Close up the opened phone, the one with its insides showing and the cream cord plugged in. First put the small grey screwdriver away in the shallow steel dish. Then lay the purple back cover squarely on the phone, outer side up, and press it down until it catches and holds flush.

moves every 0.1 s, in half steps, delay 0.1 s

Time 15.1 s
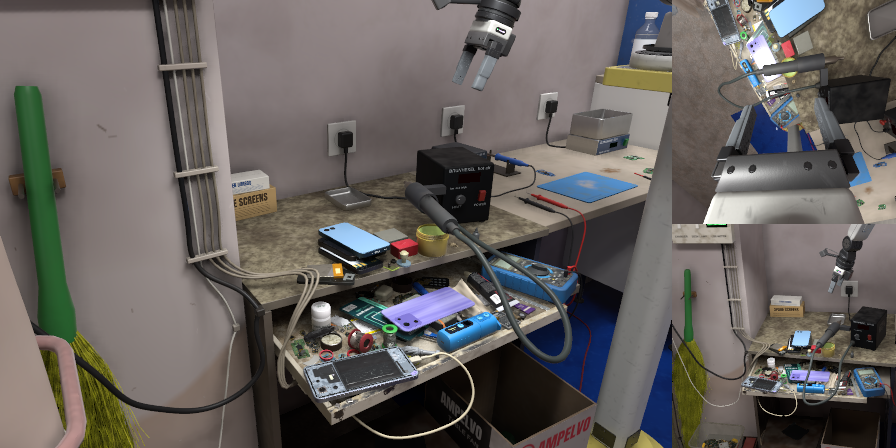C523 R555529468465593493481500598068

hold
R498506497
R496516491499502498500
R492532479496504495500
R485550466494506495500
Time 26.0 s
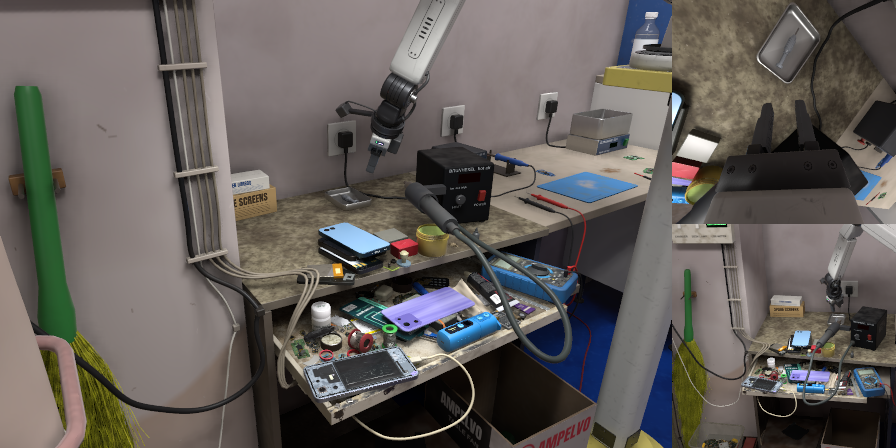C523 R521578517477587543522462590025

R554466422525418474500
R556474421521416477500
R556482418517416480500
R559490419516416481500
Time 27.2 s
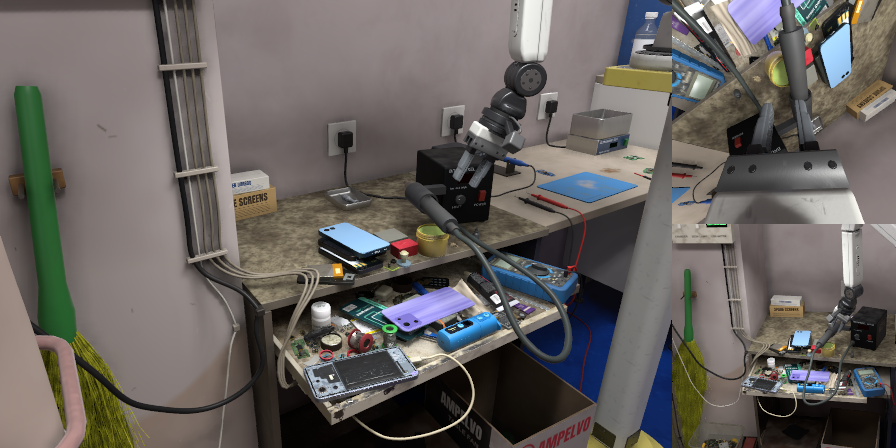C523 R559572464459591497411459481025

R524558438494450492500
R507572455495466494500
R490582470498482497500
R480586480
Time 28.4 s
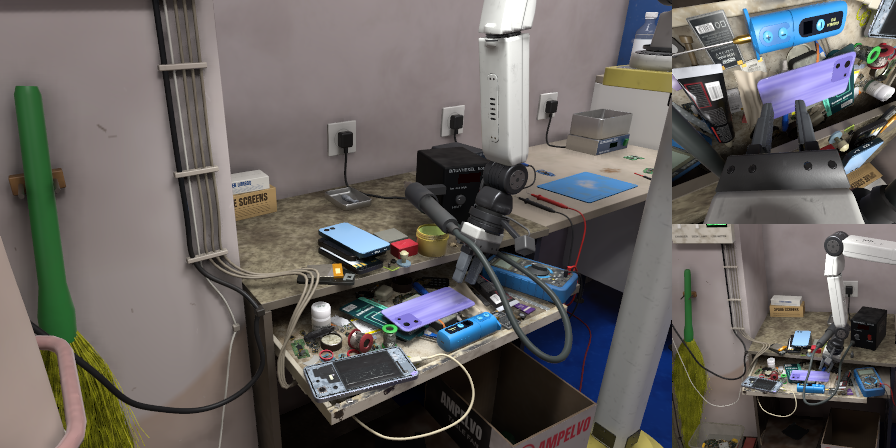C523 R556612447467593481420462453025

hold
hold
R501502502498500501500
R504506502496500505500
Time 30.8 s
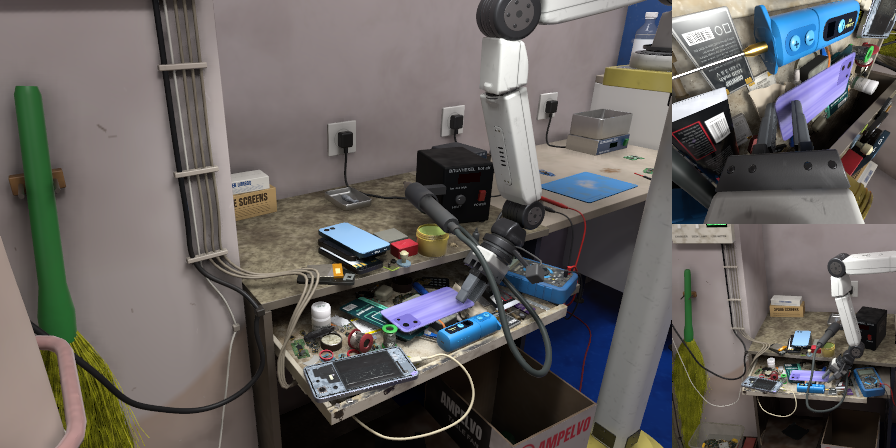C523 R557624448444576468434435461016

R500506500496498501497
R501506502497498502497
R501506502497498502497
R501506502497500500497
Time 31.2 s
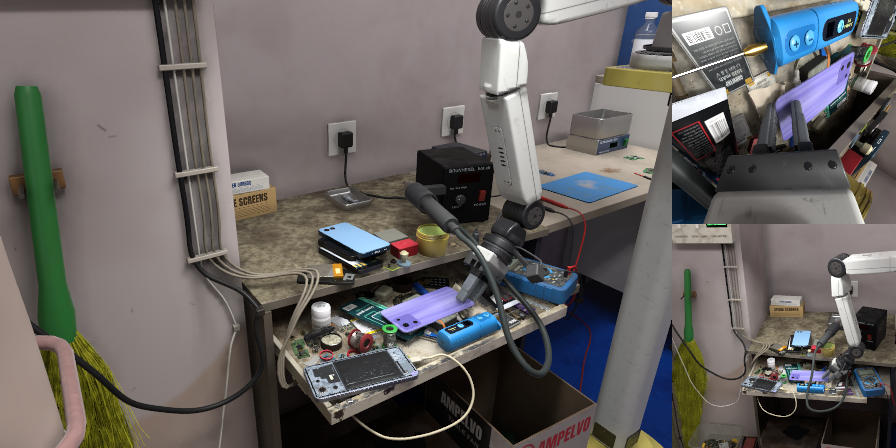C523 R557624448443576468435435461016

hold
R500506500497498500497
hold
hold
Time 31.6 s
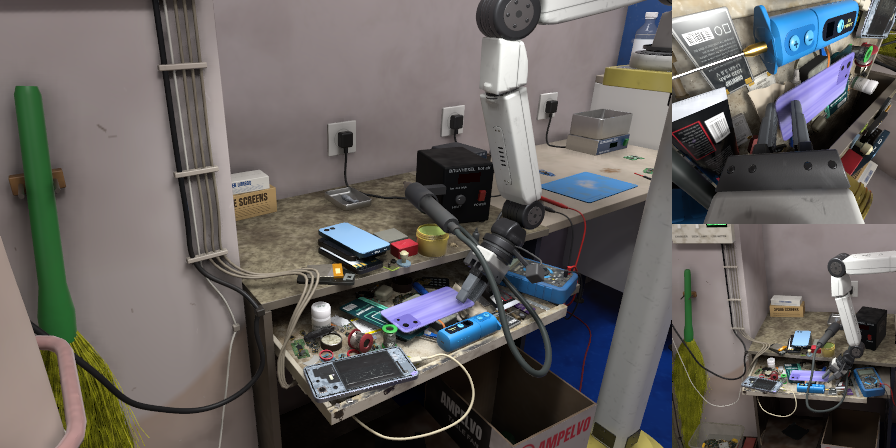C523 R557624448444576468435435461016

R501506502497498502495
R501504502
R501502502
R501498502497500500505
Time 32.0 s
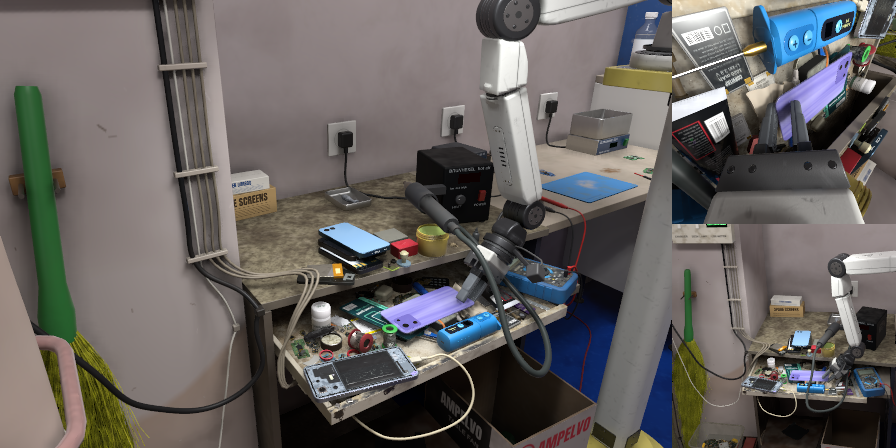C523 R557623448443575467435434461015

R501494502
R500492503497498500505
R498488501
R498484501498496501505
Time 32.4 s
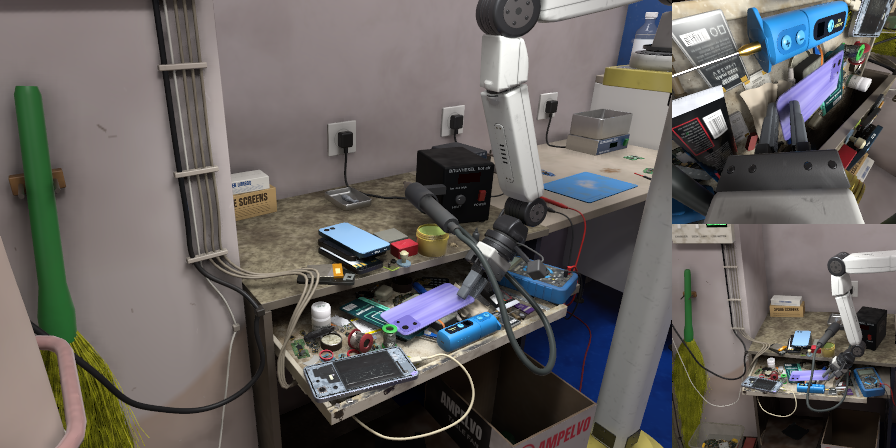C523 R557621448442574467436433462012

R497478500498498501505
R496476498497498500505
R493472498497498500505
R493470498498500501505
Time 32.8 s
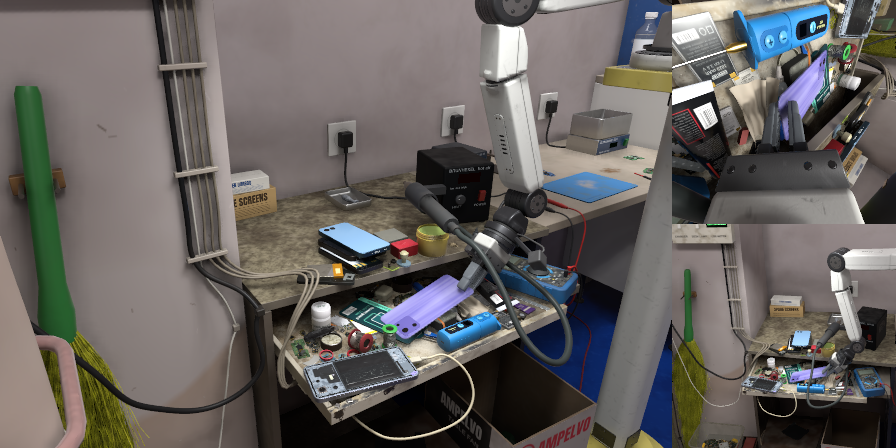C523 R556616447441573465437432463009

R491466494498500504505
R490464493498500504505
R488460491496500505505
R488458491496500505505
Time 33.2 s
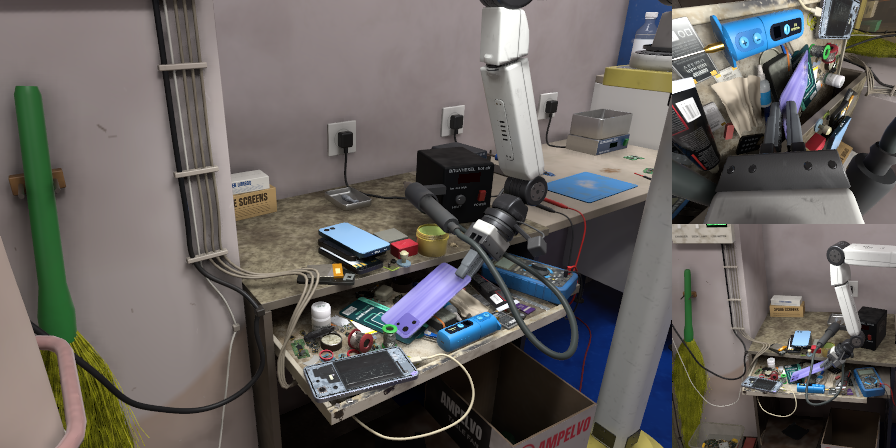C523 R554609446439570464439429464005

R498456494498500504505
R510454497500500500505
R527452503502500496505
R539448506504500492500
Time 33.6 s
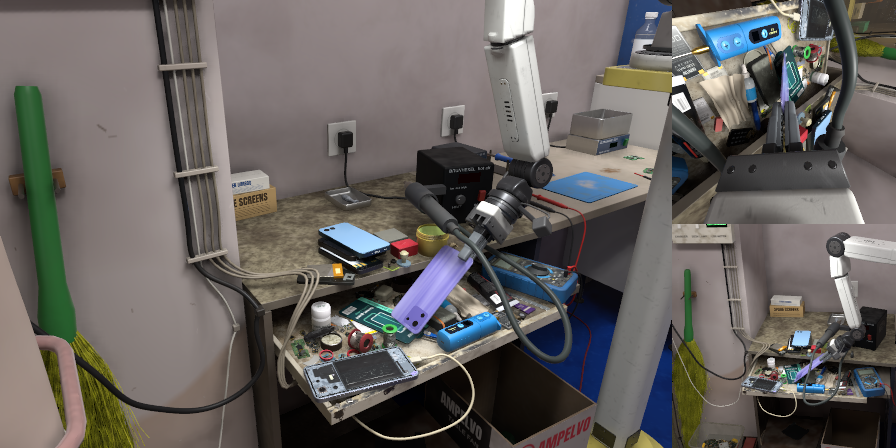C523 R555599445438569463440428465002

R552446499508500487505
R558446487511500484500
R563446468510500483500
R566446451511500482500
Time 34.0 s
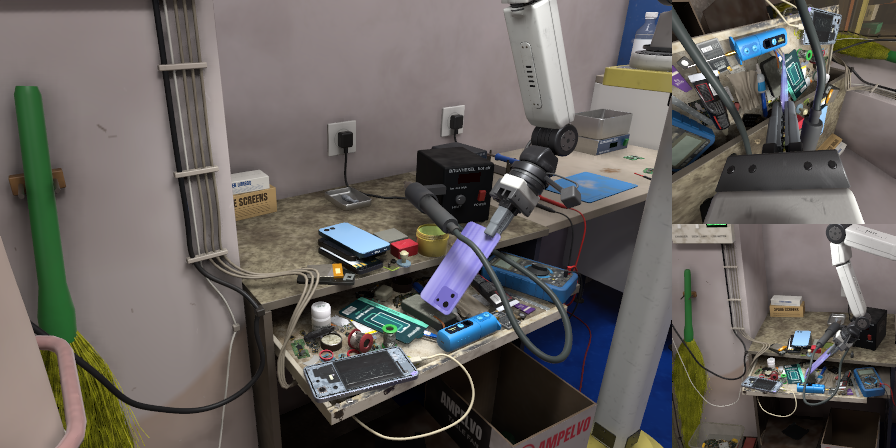C523 R566587444445577468434436461002

R568446440511500482500
R564446432510500483500
R561446428508500484500
R556446424506500488500
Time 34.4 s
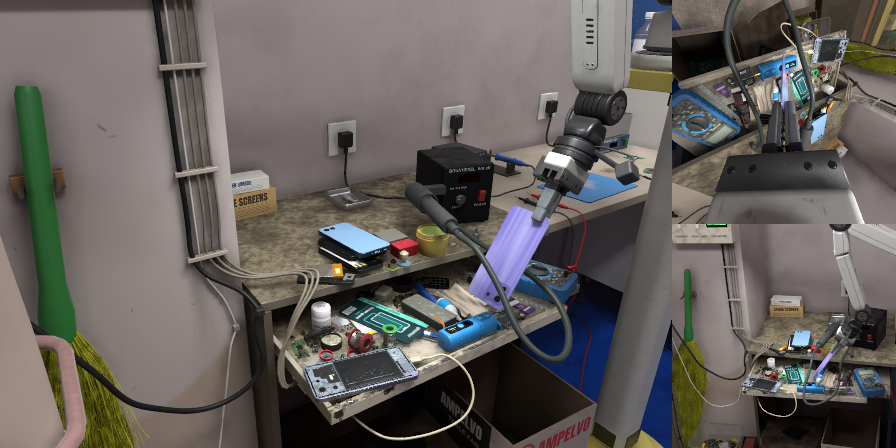C523 R579577432454585473427447457002

R547448423504500492500
R532450422504500495500
R504460422500502500500
R475470426498504504500
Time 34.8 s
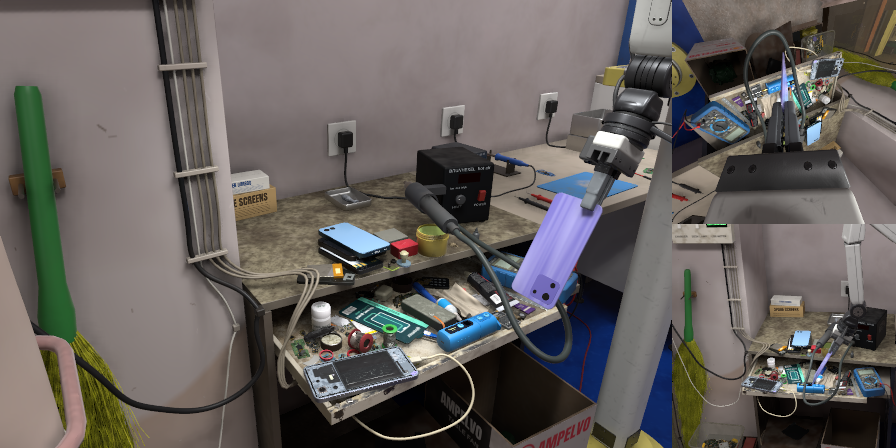C523 R589564414460589477423454455002

R442484438496506508500
R416496450493508510500
R401508467494508512500
R396516480494508512500
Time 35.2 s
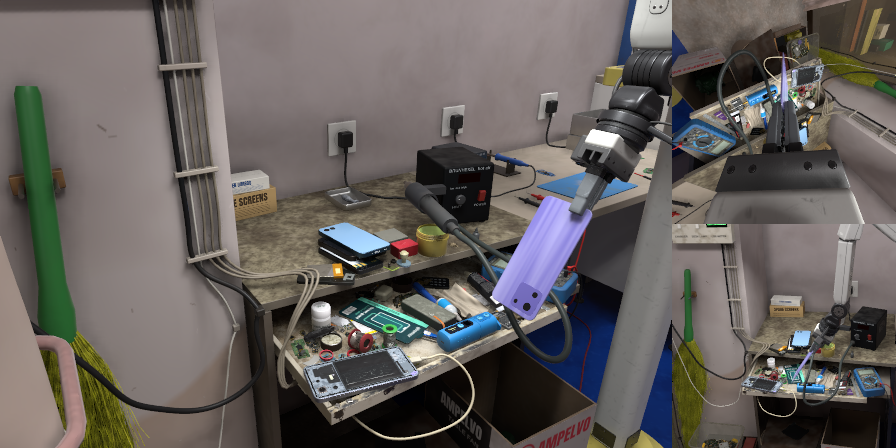C523 R575562401454585476424448461002

R394522494494510512500
R394526504496510511500
R393530507496510511500
R396534507496508511500
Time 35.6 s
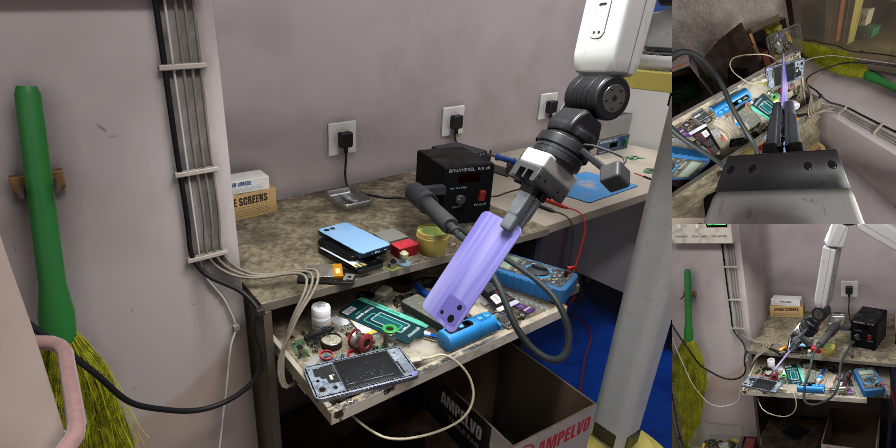C523 R552567400446581477426441468002

R404540509496508511500
R414546509496508511500
R425556506497506510500
R436562505497504510500
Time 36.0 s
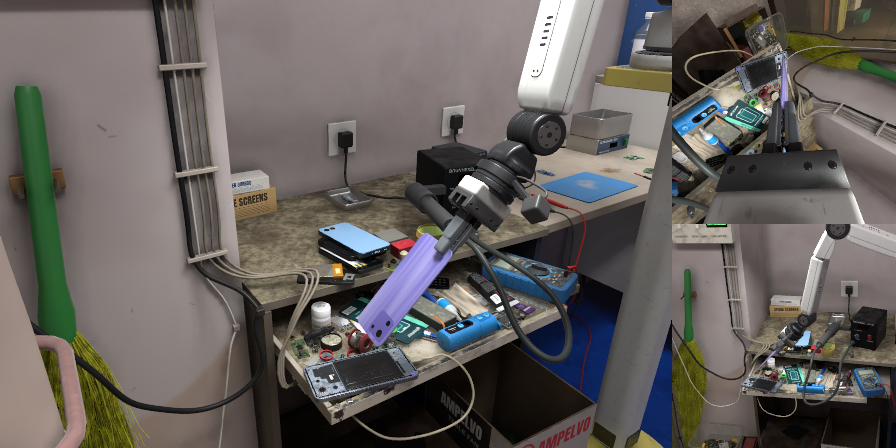C523 R534575402439576478429435474002

R448564507496504508500
R456562505498504507500
R470554503
R482542503500502503500
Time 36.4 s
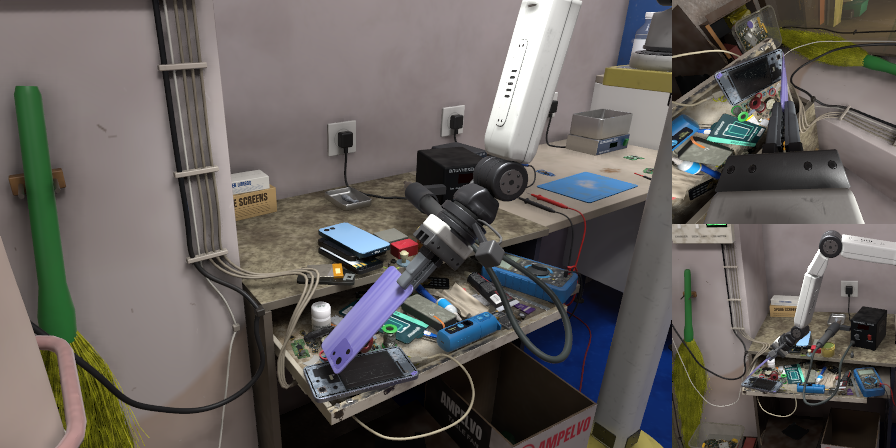C523 R521590403434572478432430478002

R491528502
R497516500
R500506500
hold
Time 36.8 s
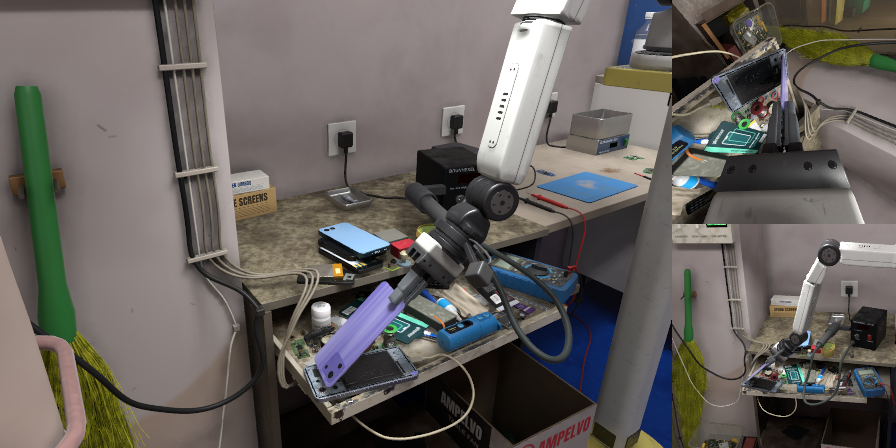C523 R519595403433571479432430478002

hold
R500502500500500500508
hold
R502506499
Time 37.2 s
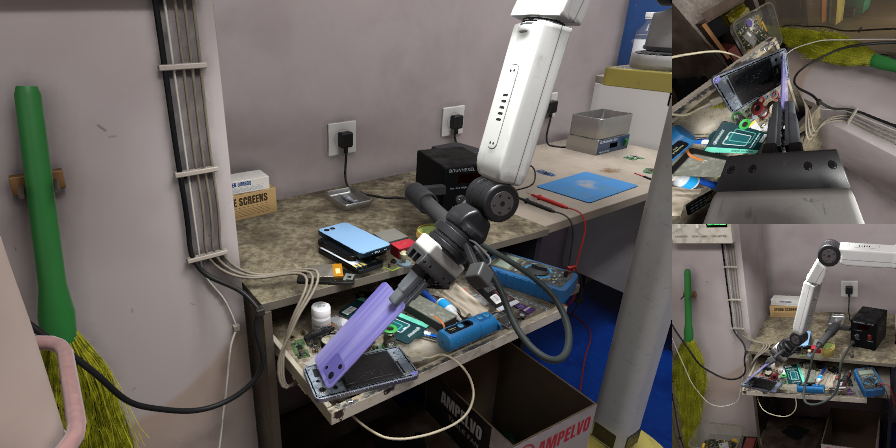C523 R520596403433571478432430478002

R504510499
R508518501499500498500
R512522503500500497500
R519530506502500493500
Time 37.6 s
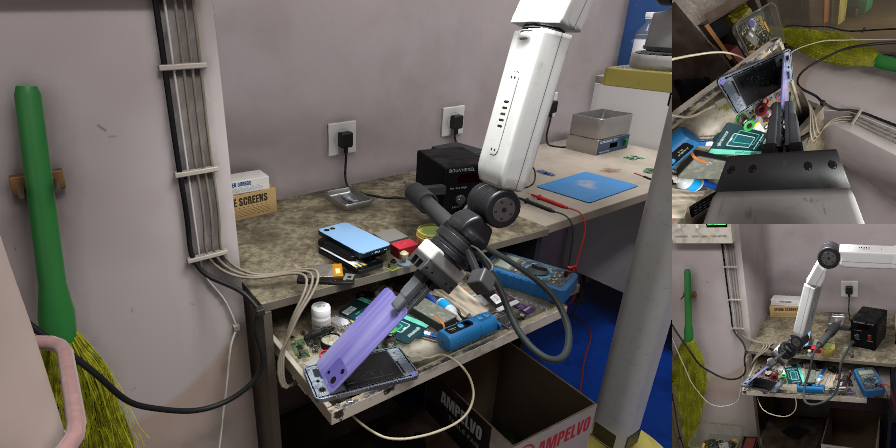C523 R521598403433571478432430479002

R526538508503500490508
R527544510504500489508
R526546508504500489508
R525548507503500488508
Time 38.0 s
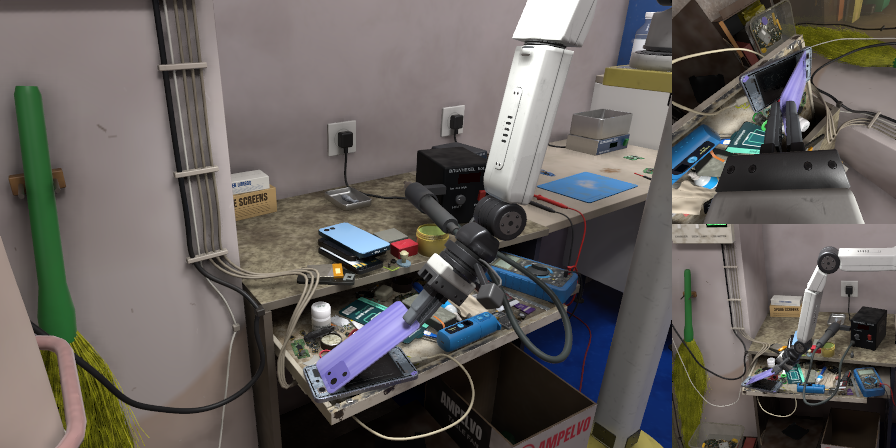C523 R526606405437575480428434477005

R522548506503500488508
R516546505504500489508
R514542505504500489508
R512538503503500490508
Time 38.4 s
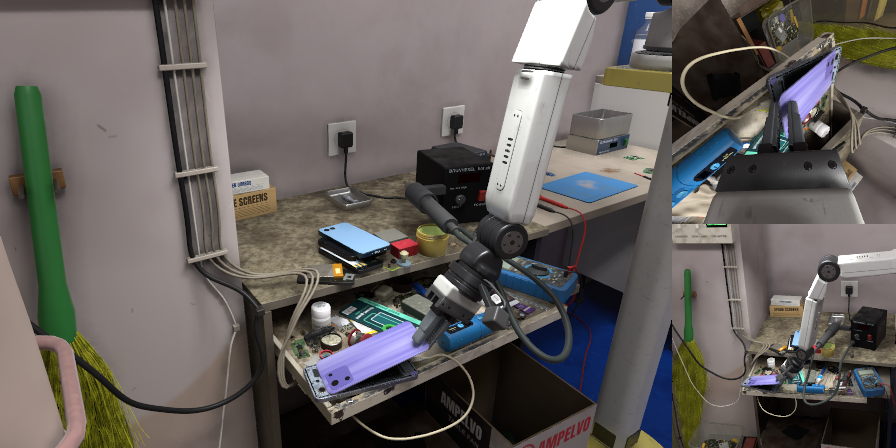C523 R530616406443580482424440476009

R510534503503500490508
R507528502502500493508
R503522500502500496511
R501516502
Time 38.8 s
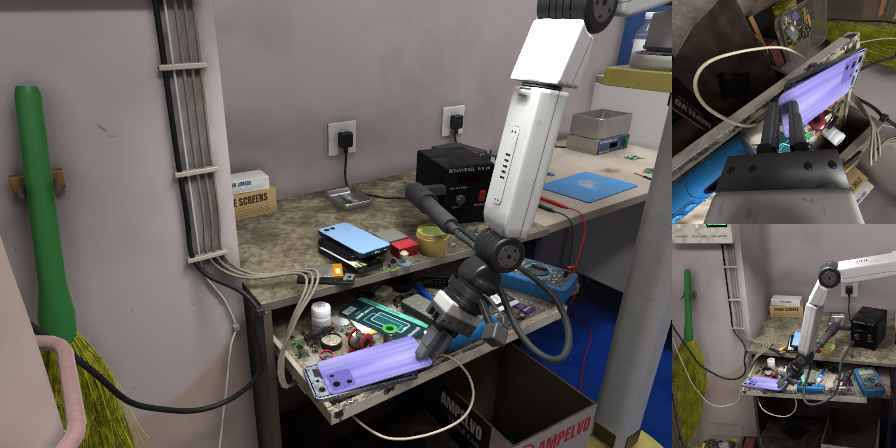C523 R532623407447583483421445475019

R500508500
hold
hold
hold
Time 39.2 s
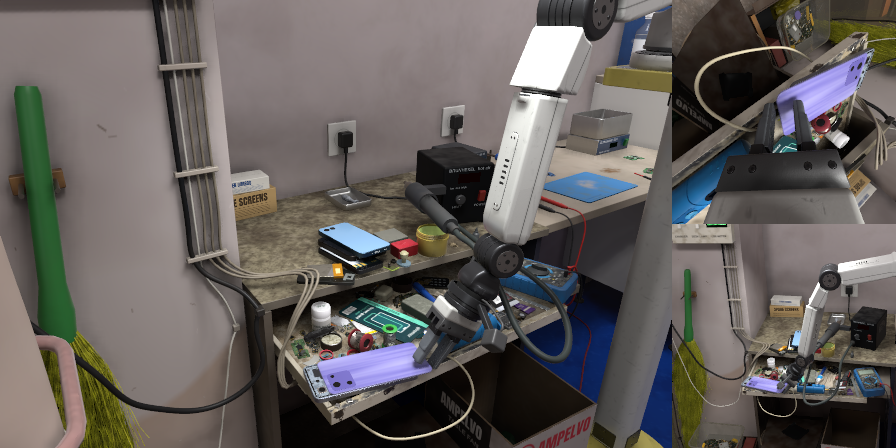C523 R532624407448584484420445474021

R503496500500500497500
R505492504
R509488508495510494500
R511486512488524491500
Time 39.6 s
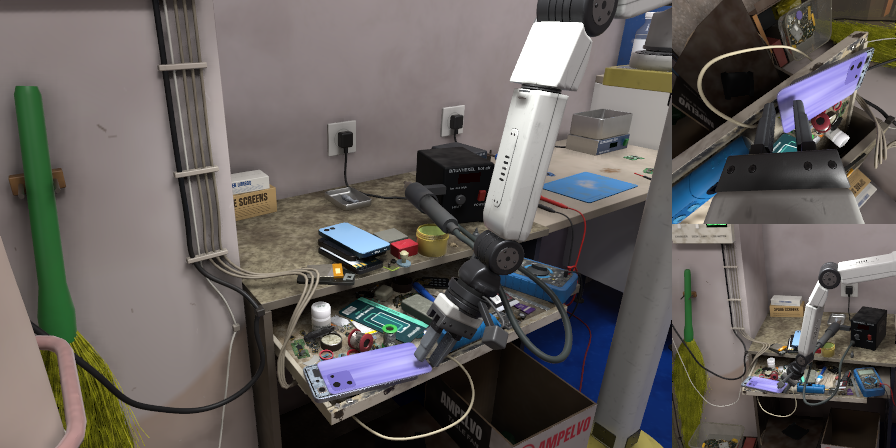C523 R533623407449584484419446475021

R510488513479544485500
R506494515471562481500
R504496515466572481500
R505496514465576479500
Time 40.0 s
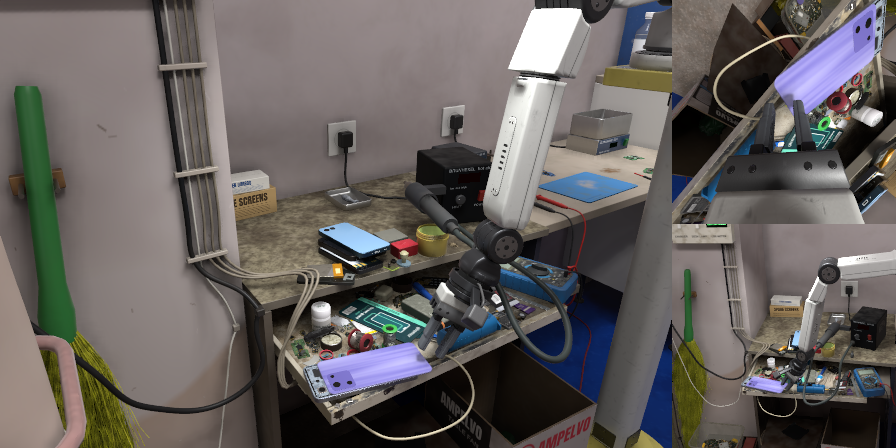C523 R534621410453588487412455515021

R507498512465576479500
R504500509466576481510
R503504508469578481500
R501508504470576483500
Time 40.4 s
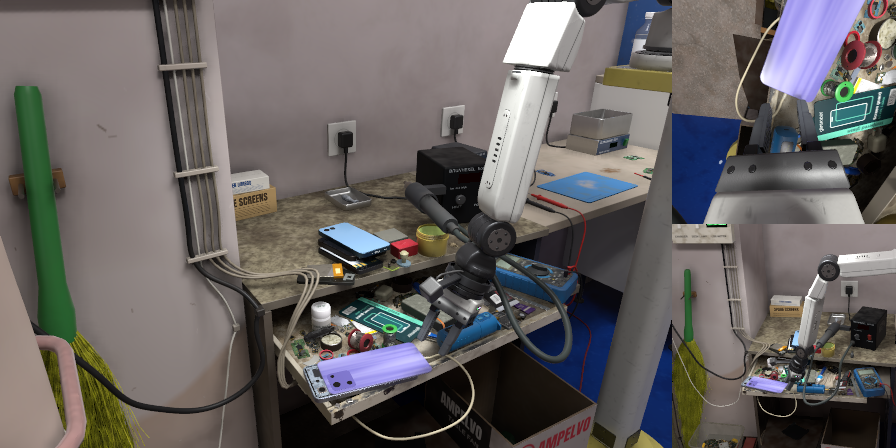C523 R536621413460591488432479570031

R501514502474564485500
R500518500480550490500
R500518500488530494500
R497518500495512496500
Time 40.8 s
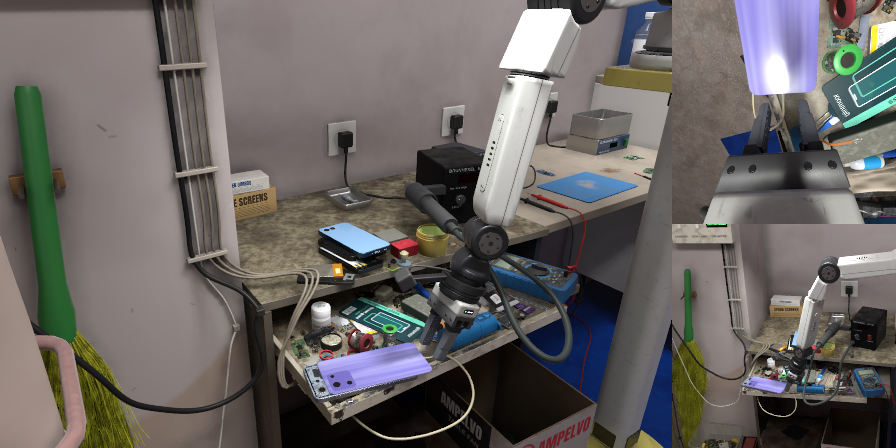C523 R536624413464593489467499594031

R493512498
R490506497500500503500
R486502495
R484500495
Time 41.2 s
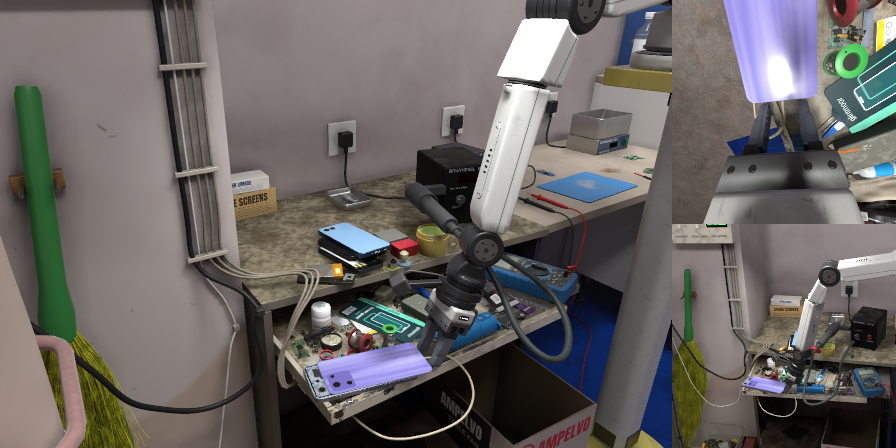C523 R534626412463592488470500595031

R482500493500500503500
R484500495
R484500495500500503500
R485500496
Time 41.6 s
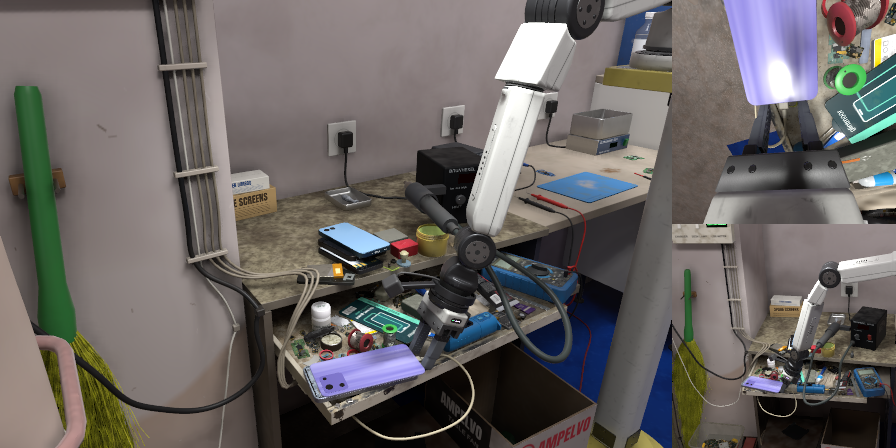C523 R531626411462592488470500595031

R490500497498500501500
hold
R500496500
R503490500
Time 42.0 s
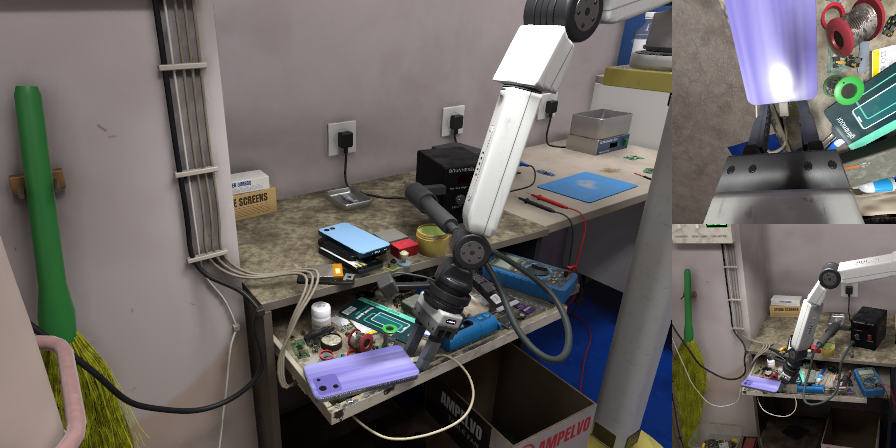C523 R529626411461591487470500595031

R496482498500500503500
R484478495499500506500
R466480491499500508500
R448486484497500512500
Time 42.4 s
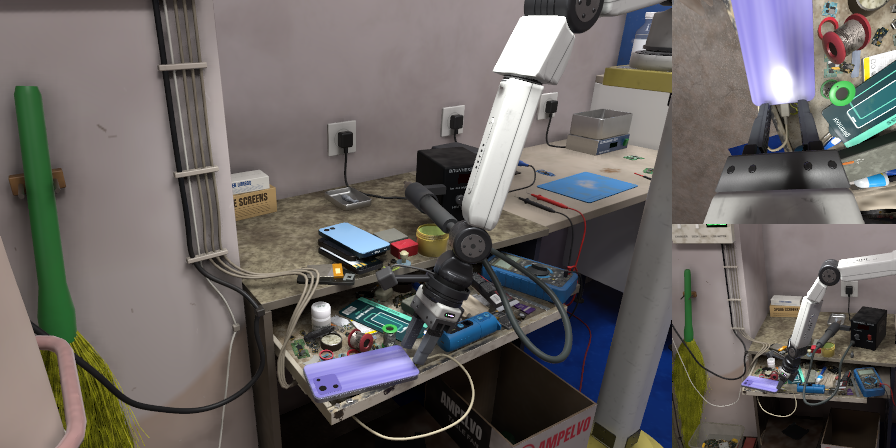C523 R527622410459590487470500595031

R441492481495500514500
R441494481495500514500
R455496486496500511500
R470496490496500508500
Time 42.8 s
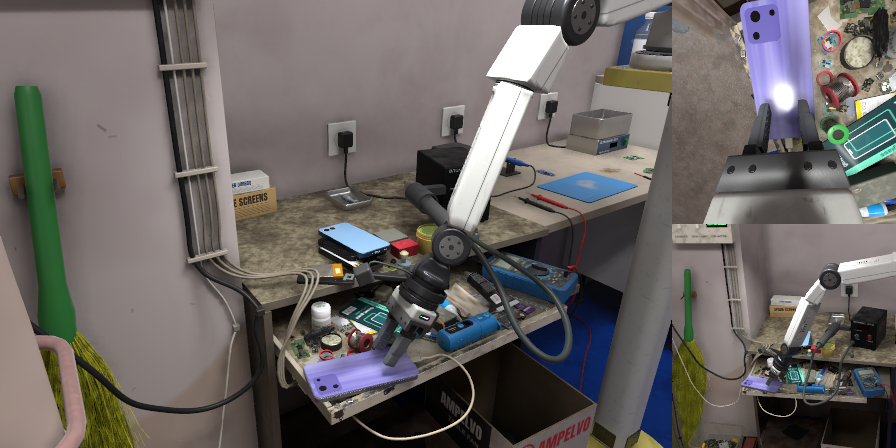C523 R516621407451586485470500595031

hold
R496500498
hold
R500500500
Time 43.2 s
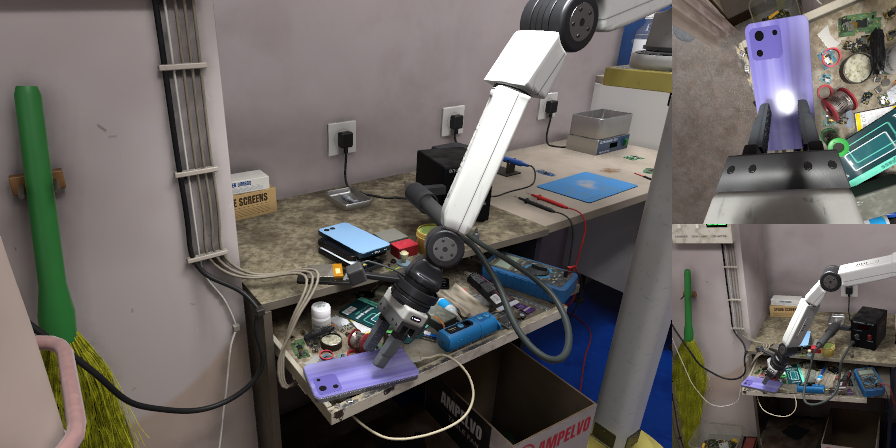C523 R512620405448584483470500595031

R500500500
R500502500
R500506500
R500510500
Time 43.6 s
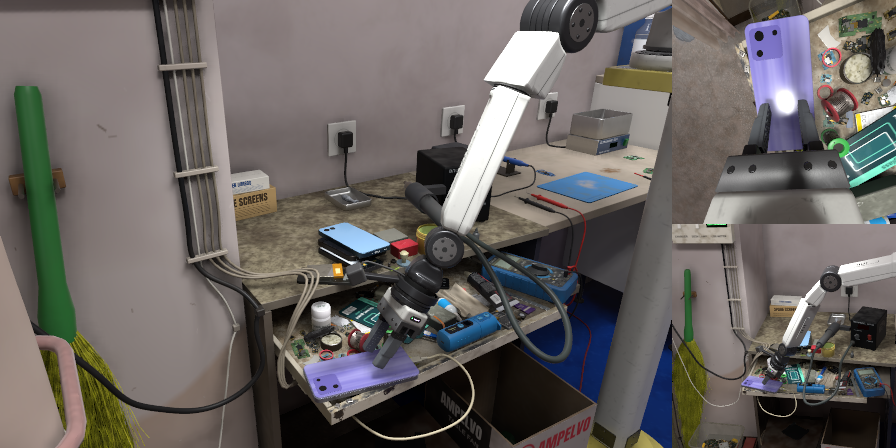C523 R512620405448584483470501595031

R500514500
R503514500501500502500
R504516502
R504514502
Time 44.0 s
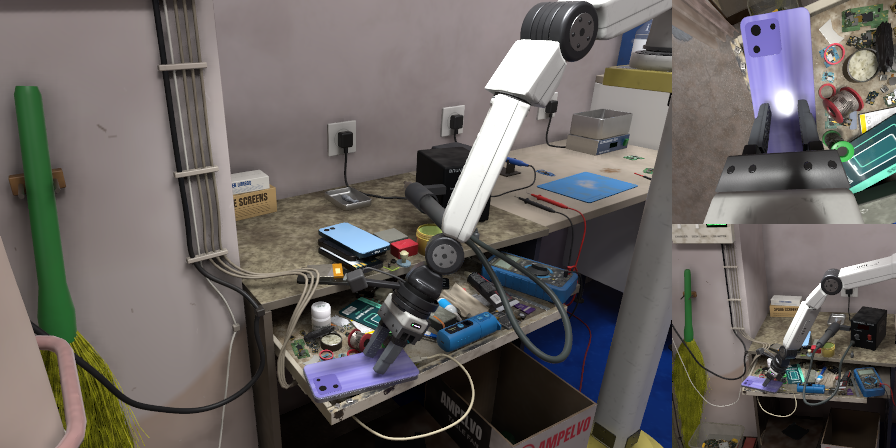C523 R512623405448584484470500595031

R505518504
R508522504
R509524506
R509526506
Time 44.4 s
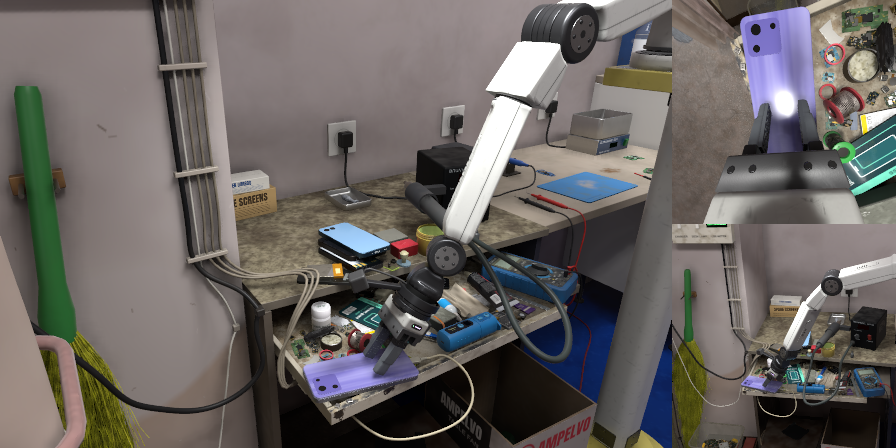C523 R512623405447583483470500595031

R511528504
hold
hold
R500500500500500500500
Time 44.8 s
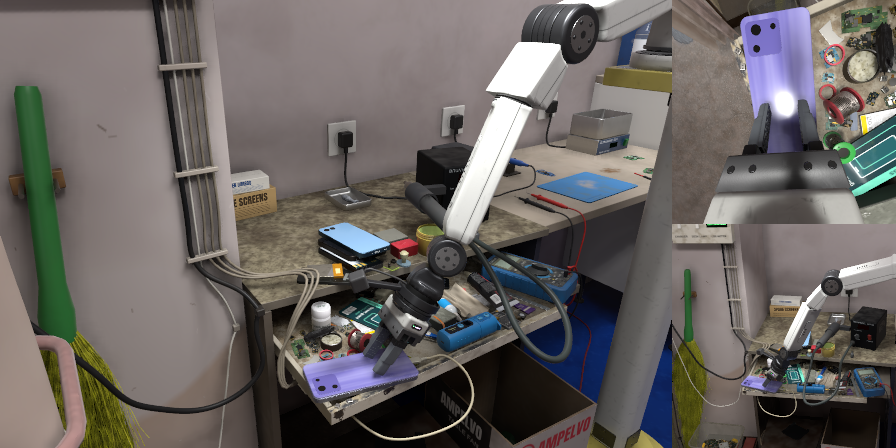C523 R512623405446583483470500595031

hold
hold
hold
hold
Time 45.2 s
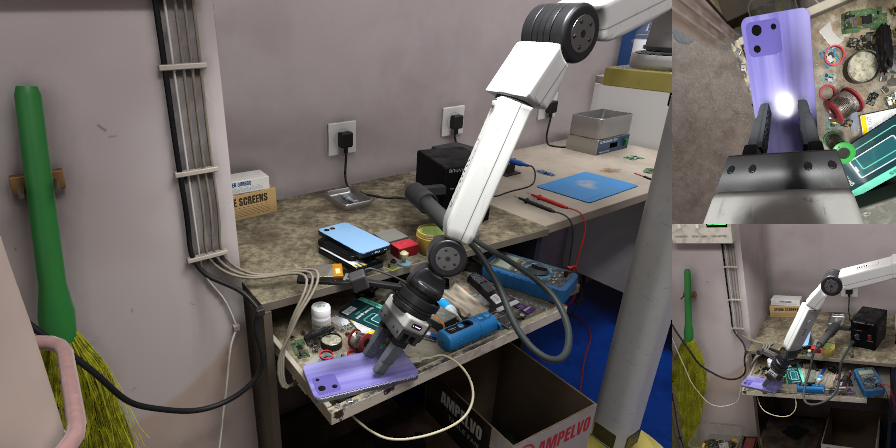C523 R512623405446583483470500595031

R500498500
R500492500
R501476502
R505460504
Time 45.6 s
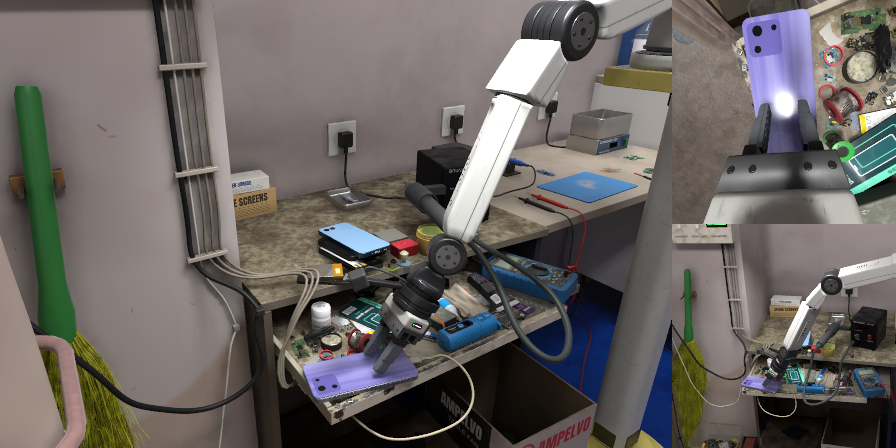C523 R512622405446583483470500595031

R509442506
R512432506500500500529
R513432508
R515440506
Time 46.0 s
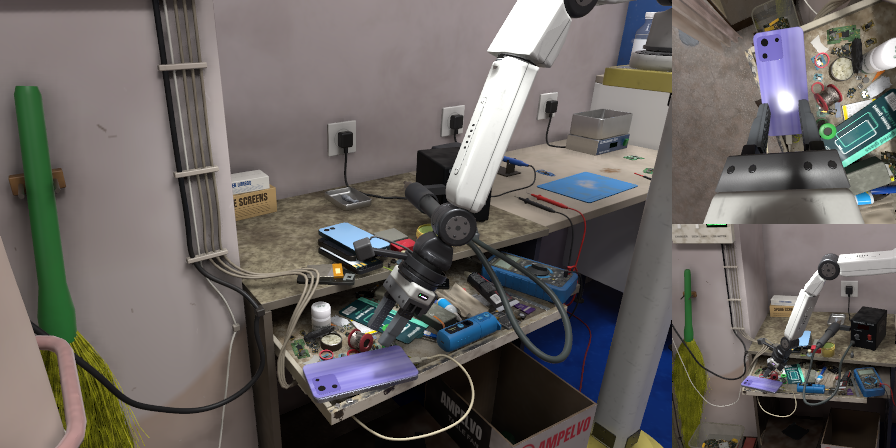C523 R514609406446583483470500595044

R511456504
R505474504
R502488503
R500496500
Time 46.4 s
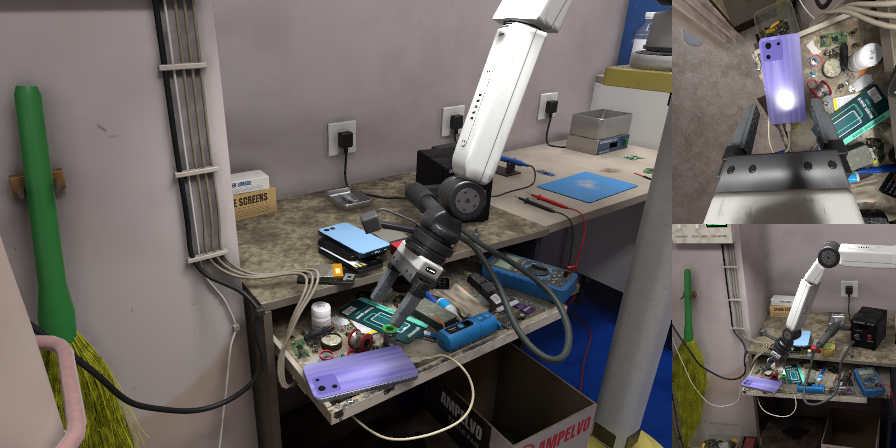C523 R516601407446583483470500595060

hold
hold
hold
hold
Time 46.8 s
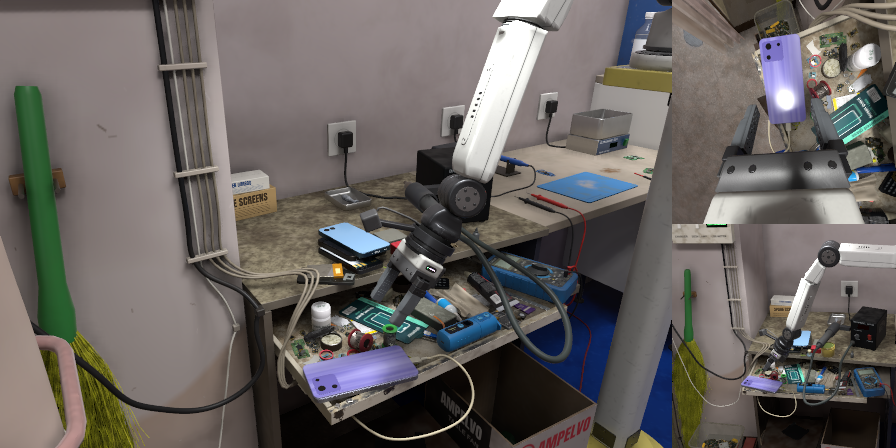C523 R516601407446583483470500595060

hold
hold
hold
hold
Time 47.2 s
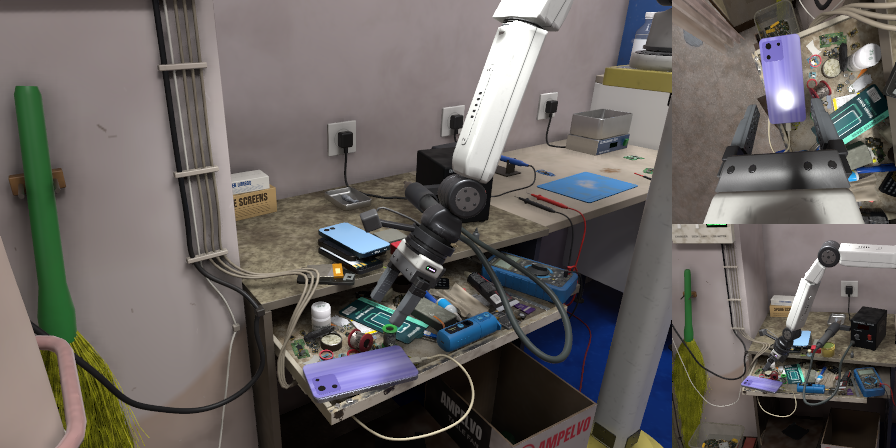C523 R516601407446583483470500595060

hold
hold
hold
hold
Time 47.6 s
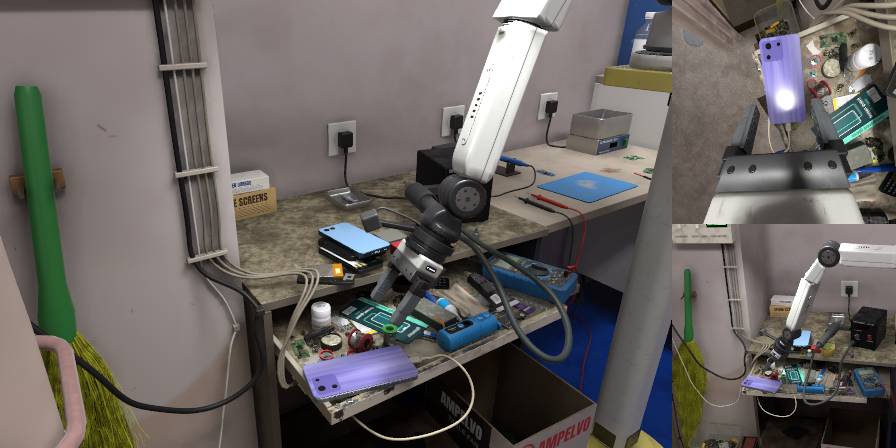C523 R516601407446583483470500595060

hold
hold
hold
hold
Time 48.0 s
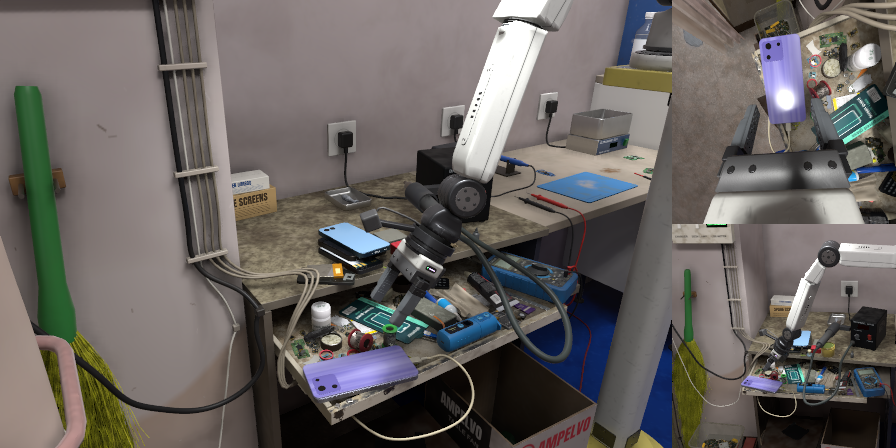C523 R516601407446583483470500595060

done
